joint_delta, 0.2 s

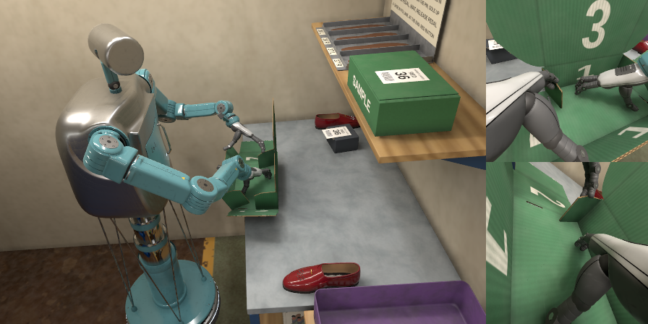R joints 61 8 -94 77 32 -44 44, 459 81 847, 2 2 -100, 72 70 2, 96, tips 15 -37 105, 21 129 108, 4 131 108. L joints 5 39 -7 107 69 -61 20, 422 219 935, -15 -64 -75, -99 12 10, 96, tips 15 36 106, 23 -131 105, 4 -130 109. Torso joints 393. Base. Camera 485 -1147 1901, -4 80 -60, 100 -1 -8

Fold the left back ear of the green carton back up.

R520511498539511470517499t500513511i500487510m500486510 L506499493492500489505500t500500500i494507504m500500500 B500500500
